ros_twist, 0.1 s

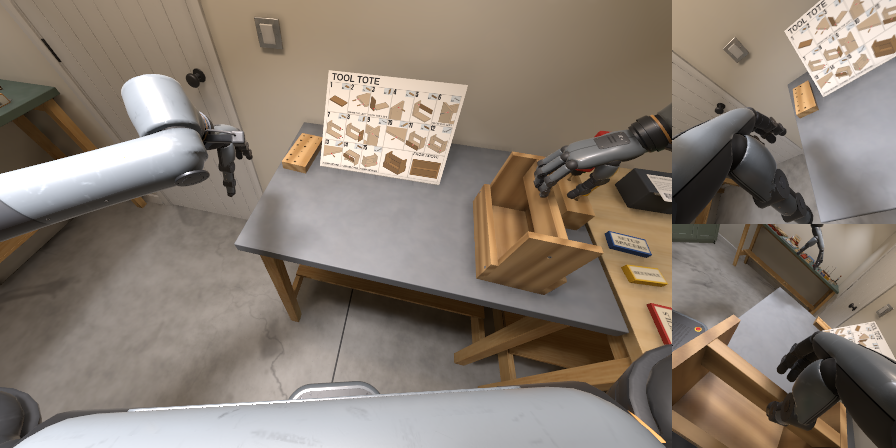R 485 -504 222, 0 -1 -100, 28 96 -1, 40, tips 17 19 123, 26 75 125, 6 75 125, -15 75 121. L 557 189 245, 0 2 -100, -100 6 0, 96, tips 16 11 122, 29 -104 124, 6 -104 124, -18 -105 121. Base. Head -3 53. Camera 124 -4 621, 60 -3 -80, -5 -100 0

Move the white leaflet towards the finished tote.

right_twist: {linear: {x: 0.001, y: 0.001, z: 0.012}, angular: {x: 0.00, y: 0.00, z: 0.00}}
right_gripper: {position: 0.040}
right_thumb: {thumb_x: 0.000, thumb_y: 0.000, thumb_z: 0.000}
right_index: {index_x: 0.000, index_y: 0.000, index_z: 0.000}
right_middle: {middle_x: 0.000, middle_y: 0.000, middle_z: 0.000}
right_ring: {ring_x: 0.000, ring_y: 0.000, ring_z: 0.000}
left_twist: {linear: {x: 0.000, y: 0.000, z: 0.000}, angular: {x: 0.00, y: 0.00, z: 0.00}}
left_gripper: {position: 0.096}
left_thumb: {thumb_x: 0.000, thumb_y: 0.000, thumb_z: 0.000}
left_index: {index_x: 0.000, index_y: 0.000, index_z: 0.000}
left_middle: {middle_x: 0.000, middle_y: 0.000, middle_z: 0.000}
left_ring: {ring_x: 0.000, ring_y: 0.000, ring_z: 0.000}
cmd_vel: {linear: {x: 0.000, y: 0.000}, angular: {z: 0.00}}
head: {pan: 0.00, tilt: 0.00}
